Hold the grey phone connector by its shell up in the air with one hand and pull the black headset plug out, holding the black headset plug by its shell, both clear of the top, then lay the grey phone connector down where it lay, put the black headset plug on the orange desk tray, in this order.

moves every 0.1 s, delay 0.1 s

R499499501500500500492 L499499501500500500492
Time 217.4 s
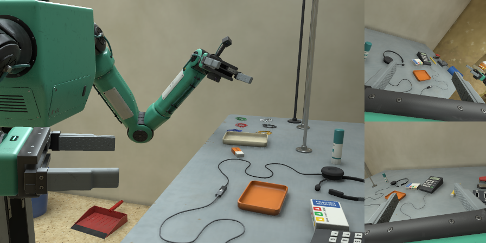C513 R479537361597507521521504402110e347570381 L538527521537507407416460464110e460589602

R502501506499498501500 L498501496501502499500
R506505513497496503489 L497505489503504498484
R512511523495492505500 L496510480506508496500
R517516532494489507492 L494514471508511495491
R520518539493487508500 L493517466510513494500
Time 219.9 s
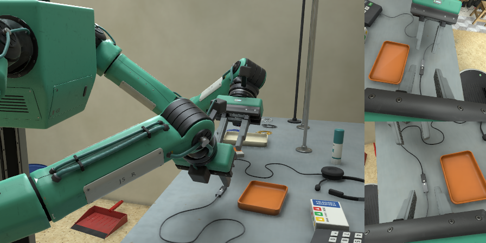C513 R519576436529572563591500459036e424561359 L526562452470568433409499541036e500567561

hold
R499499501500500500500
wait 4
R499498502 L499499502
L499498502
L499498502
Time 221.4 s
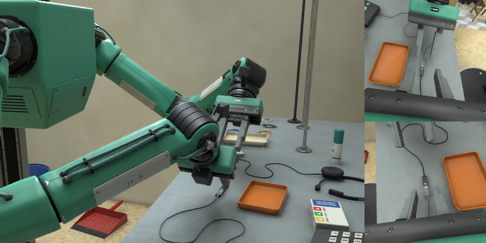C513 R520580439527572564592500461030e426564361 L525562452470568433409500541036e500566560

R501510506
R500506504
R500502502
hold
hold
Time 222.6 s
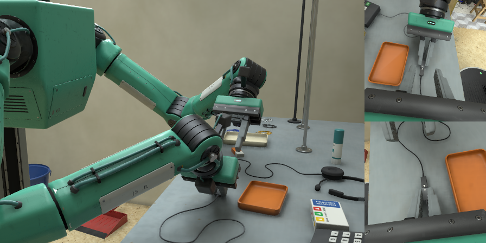C513 R521584441527572564592500461011e426565363 L525562452470568433409500541036e500566560

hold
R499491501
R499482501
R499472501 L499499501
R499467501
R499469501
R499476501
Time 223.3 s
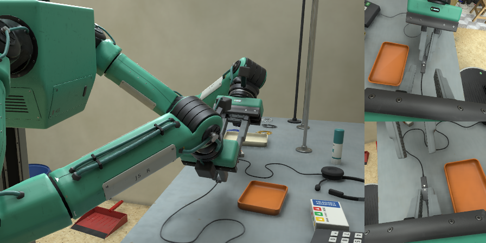C513 R521572441527572564592500461012e430561361 L525562452470568433409500541036e500566560

R499486501
hold
hold
hold
L499499501
L499500500499500500497
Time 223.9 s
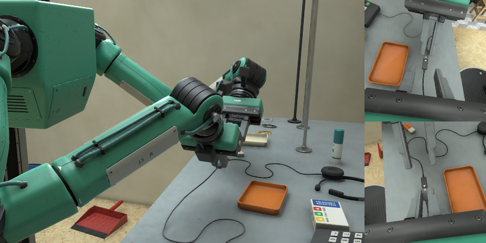C513 R521568441527572564592500461011e431560361 L525562452470568433409500541036e500566560

L496504495498500500500
L494508490498499501497e492509492
L493509488498499501500
L494507490
L496506494499499500500
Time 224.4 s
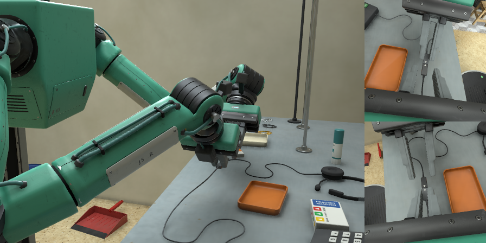C513 R521568441527572564592500461011e431560361 L523566447470566431408500540030e497570557

L497504496
hold
hold
L500499501500500500470
hold
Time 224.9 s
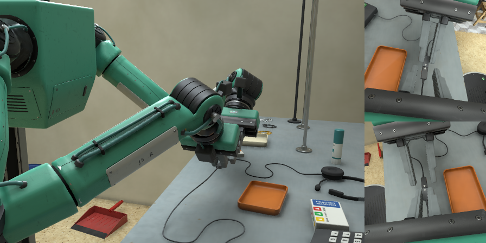C513 R521568441527572564592500461011e431560361 L523567446470566431408500539026e496570557

hold
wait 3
L500499503
L501499506
L503499511
L506499515
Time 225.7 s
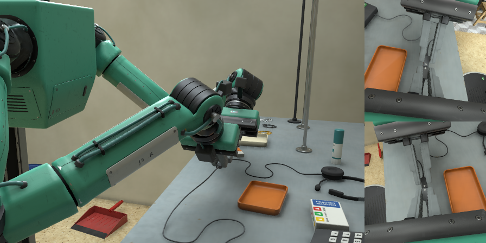C513 R521568442527572564592500461011e432560361 L523567447470565430408500539011e496571558

L508500519
L507499517
L503499510
hold
L499499501
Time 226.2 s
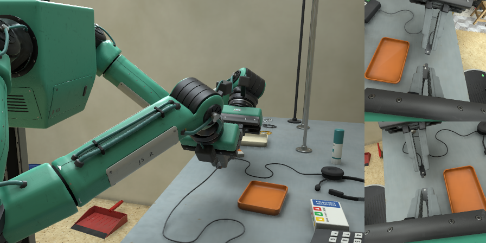C513 R521568441527572564592500461011e431560361 L526567453470566431408500539011e496570563

hold
R500501501 L500499500
R500509501 L504500496500499500500
R499519501501500499500 L509500491500498500500
R499525500502500499500 L515501484501497499500
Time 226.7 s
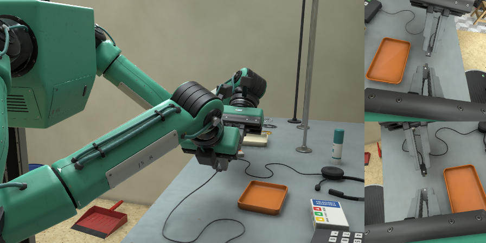C513 R521572441527572564592500461011e430562361 L528568451471566430408499538011e497569561

R499526500502500499500 L520502479501495499500
R499522501 L522503476501494499500
R499517501501500499500 L523505477501494499500e504491475
R499512501 L521508478501494499500
R500507501500500500517 L518510480501495499500
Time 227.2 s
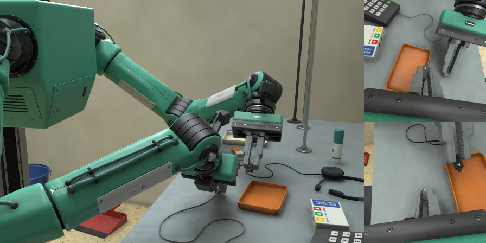C513 R520583441528569566592500461011e425566363 L539570439478567430404499530011e500564549

R500503501 L513509486501496499500
L509506492
L504502497500498500500
hold
hold
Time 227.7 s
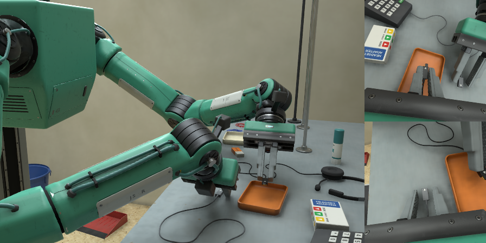C513 R521584441528570566592500461028e425566363 L544573435481568429403500525011e500562545

hold
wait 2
R498493500500500500504 L499506499
R497486498500500500508 L498512497
R496479495 L497514495
R493474492500500499504 L497513496
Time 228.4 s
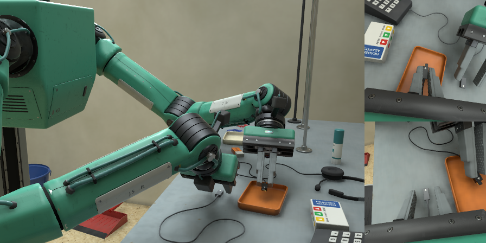C513 R520579440528570566592501461036e425564361 L544578433481568429403499525011e499564544

R488469489 L497511497
R484466485500500500504 L498509498
R481465482 L498505498
R481467482 L499503499499500499517
R484474486
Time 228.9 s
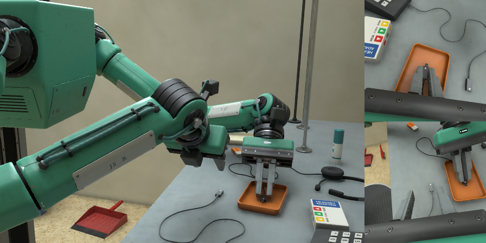C513 R512562431528570566592500461044e419554353 L543582432481568429403500525019e498565543

R489482490 L499501501500500500500
R494490496500499500500
hold
R499499501
hold
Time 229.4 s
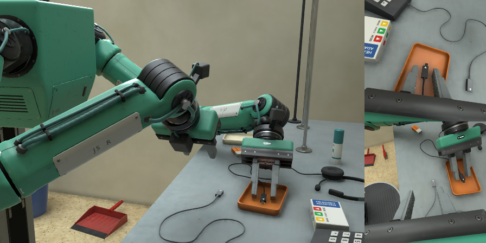C513 R509558429528569566592500462044e417551351 L543582432481568429403500525028e498565543

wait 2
L500494502500500500504
L500487504500500500508
L500478508
R499499501 L499474512500500500504e505495505
L499469519e506495510
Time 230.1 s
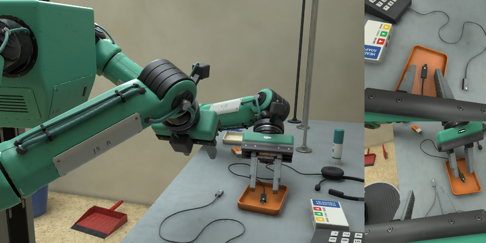C513 R509558429527569566592500462044e417551351 L543576434482568429403500525040e500564545

L499465524500500500504e507494515
L498464528
L497467528
L498474524
L498482517
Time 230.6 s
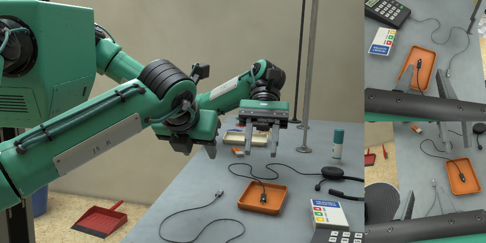C513 R509558429527569566592500462044e417551351 L542559446482568429403500525044e503561555

L498490509
hold
hold
hold
hold
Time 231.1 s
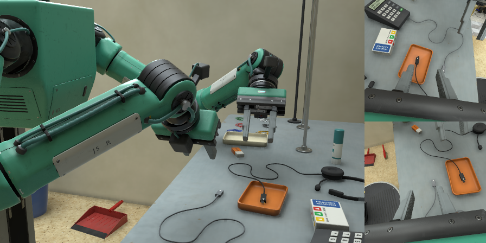C513 R509558428528569566592500462044e417551351 L542556449482568429403500525044e504560556

hold
hold
hold
hold
hold
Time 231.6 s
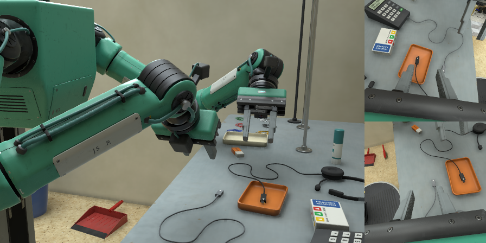C513 R509558429527570566592500462044e417551351 L542556449481568429403500525044e504560556

done
